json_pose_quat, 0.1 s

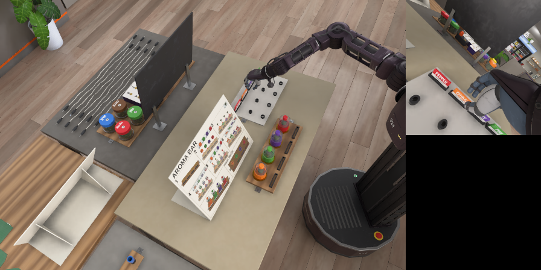R 585 -407 95, 10 -5 -99, 87 -48 12, 17, tips 12 25 104, 20 55 105, 5 54 105, -8 34 55, -18 33 50. Base. Camera 798 572 1201, 3 -55 -83, -99 7 -8
{"arm": {"position": [0.585, -0.407, 0.095], "rotation": [0.050, 0.859, 0.508, 0.031], "gripper": 0.017, "thumb": [0.012, 0.025, 0.104], "index": [0.020, 0.055, 0.105], "middle": [0.005, 0.054, 0.105], "ring": [-0.008, 0.034, 0.055], "little": [-0.018, 0.033, 0.050]}, "base": [0.000, 0.000, 0.000]}

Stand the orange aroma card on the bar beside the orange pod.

{"arm": {"position": [0.602, -0.434, 0.072], "rotation": [0.061, 0.875, 0.479, 0.033], "gripper": 0.018, "thumb": [0.012, 0.024, 0.104], "index": [0.020, 0.054, 0.105], "little": [-0.018, 0.033, 0.049]}}
